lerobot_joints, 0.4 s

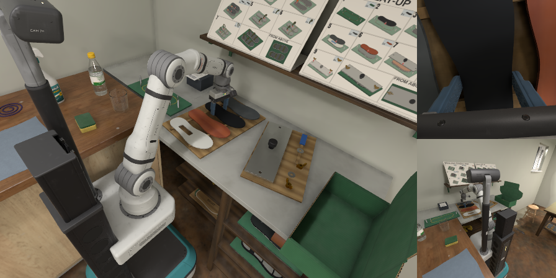R joints -6 22 92 0 66 -74, 594 59 30, 0 -1 -100, -99 15 0, 70. Torso joints 345. Base. Camera -182 -516 711, 57 46 -68, 68 -73 8
{"j1.pos": -6.4, "j2.pos": 22.0, "j3.pos": 92.5, "j4.pos": -0.4, "j5.pos": 65.6, "j6.pos": -74.5, "grip.pos": 64, "t1.pos": 345.0, "forward.pos": 0.0, "left.pos": 0.0, "turn_left.pos": 0.0}

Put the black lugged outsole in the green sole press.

{"j1.pos": -6.9, "j2.pos": 21.2, "j3.pos": 90.7, "j4.pos": -0.4, "j5.pos": 68.1, "j6.pos": -74.5, "grip.pos": 57, "t1.pos": 345.1, "forward.pos": 0.0, "left.pos": 0.0, "turn_left.pos": 0.0}
